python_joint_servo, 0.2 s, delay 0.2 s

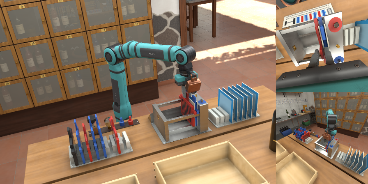R joints -42 -3 89 0 94 30, 478 374 1097, 1 0 -100, -20 98 0, 20. Base. Camera 1771 101 1829, -89 1 -46, 7 99 -12
arm.servo_j([-0.733, -0.055, 1.549, -0.007, 1.638, 0.529])
arm.gripper.move(0.020)
base.move(0.000, 0.000, 0.000)

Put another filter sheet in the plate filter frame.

arm.servo_j([-0.755, -0.020, 1.434, -0.003, 1.728, 0.551])
